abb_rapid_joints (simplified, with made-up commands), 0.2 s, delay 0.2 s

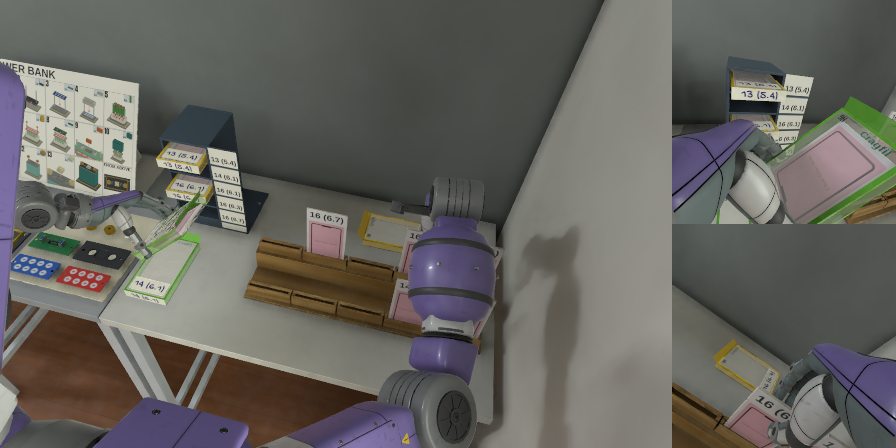R joints 74 45 -26 73 50 -78 6, 620 -387 202, 0 0 -100, 100 -1 0, 23, tips 15 27 124, 24 66 125, 6 66 125, -10 40 66. L joints 87 62 -84 105 79 -24 55, 533 133 153, 0 -70 -72, -100 3 -3, 90, tips 14 8 124, 21 -97 126, 4 -97 126, -13 -97 121. Torso joints 486. Base. Camera -6 -326 857, 68 13 -72, 23 -97 5
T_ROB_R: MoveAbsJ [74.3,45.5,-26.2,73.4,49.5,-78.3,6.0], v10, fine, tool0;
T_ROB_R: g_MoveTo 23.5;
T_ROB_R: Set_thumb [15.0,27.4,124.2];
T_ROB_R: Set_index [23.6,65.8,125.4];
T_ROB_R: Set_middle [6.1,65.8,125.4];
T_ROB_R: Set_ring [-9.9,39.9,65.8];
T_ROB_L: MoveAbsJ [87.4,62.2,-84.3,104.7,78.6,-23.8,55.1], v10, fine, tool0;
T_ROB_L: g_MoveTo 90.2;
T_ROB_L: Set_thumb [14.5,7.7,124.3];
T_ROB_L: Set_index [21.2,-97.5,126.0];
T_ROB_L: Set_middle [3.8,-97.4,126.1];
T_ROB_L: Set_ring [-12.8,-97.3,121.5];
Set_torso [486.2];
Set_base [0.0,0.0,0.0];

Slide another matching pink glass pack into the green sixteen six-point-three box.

T_ROB_R: g_MoveTo 8.9;
T_ROB_R: Set_thumb [15.1,34.6,124.3];
T_ROB_R: Set_index [23.7,57.4,125.5];
T_ROB_R: Set_middle [6.1,57.4,125.5];
T_ROB_R: Set_ring [-10.0,40.5,65.1];
T_ROB_L: g_MoveTo 75.3;
T_ROB_L: Set_thumb [13.4,-30.2,126.2];
T_ROB_L: Set_index [21.2,-77.6,127.9];
T_ROB_L: Set_middle [3.8,-84.6,125.8];
T_ROB_L: Set_ring [-12.1,-87.0,122.3];
Set_base [0.2,0.0,0.0];
